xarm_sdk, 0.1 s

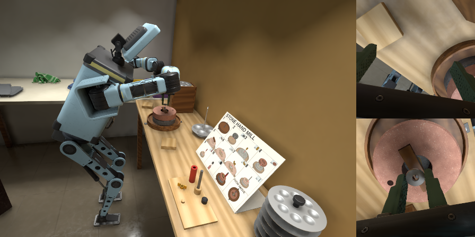R 422 75 965, -1 0 -100, -99 13 1, 26. L 380 311 965, 0 0 -100, 61 -80 0, 110. Base. Camera 230 -1137 1476, 21 87 -45, 98 -18 11
right.set_servo_cartesian([421.6, 74.6, 965.3, 179.7, -0.1, -97.6])
right.set_gripper_position(204)
left.set_servo_cartesian([380.0, 311.0, 965.5, 179.9, -0.2, 37.3])
left.set_gripper_position(850)
base.move(0.0, 0.0, 0.0)

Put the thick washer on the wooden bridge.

right.set_servo_cartesian([421.7, 76.1, 962.8, 179.7, -0.1, -97.6])
right.set_gripper_position(9)
left.set_servo_cartesian([380.0, 311.0, 965.3, 179.9, -0.1, 37.3])
base.move(0.0, 0.1, 0.0)
